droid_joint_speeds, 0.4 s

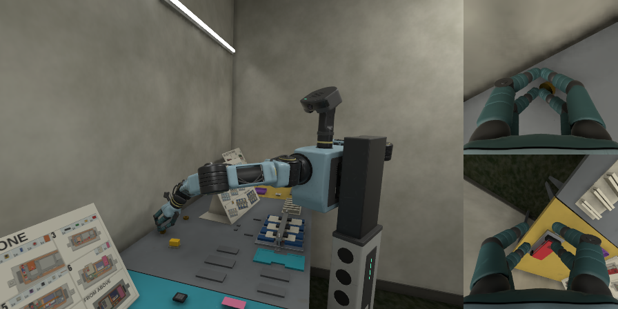R joints 78 117 -72 127 93 -84 -53, 313 -478 160, 16 -7 -99, 43 90 0, 34, tips 19 -25 131, 19 25 131, -19 25 131, -19 -25 131. L joints 93 75 -113 96 53 -50 130, 553 480 36, 51 28 -81, 8 -96 -28, 0, tips 19 6 131, 19 -7 131, -19 -9 131, -19 3 129. Torso joints 643. Base. Camera -434 984 521, 72 -68 -15, -69 -73 2

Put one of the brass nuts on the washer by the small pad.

[0.00, 0.00, 0.00, 0.00, 0.00, 0.00, 0.00, 0.70, 0.000, 0.000, 0.000, 0.000, 0.000, 0.000, 0.000, 0.000, 0.000, 0.000, 0.000, 0.000, 0.06, 0.04, 0.05, 0.05, 0.06, -0.09, -0.07, 1.00, 0.000, 0.003, 0.000, 0.000, -0.003, 0.000, 0.000, 0.000, 0.000, 0.000, 0.004, -0.001, 0.000, 0.000, 0.000, 0.000]
